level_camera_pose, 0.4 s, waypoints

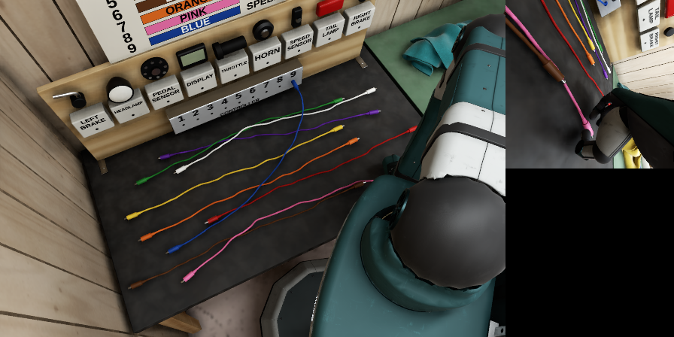R 365 985 444, 45 89 3, -8 0 100, 13, tips 17 27 107, 17 67 107, 6 44 74. Base. Camera 990, -4 90 44, 100 4 0
R591746361545589503492500600013t500500500i500500500m500500500 B500500500

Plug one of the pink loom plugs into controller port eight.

R591748361545589503493500600009t500505500i501496501 B501500500
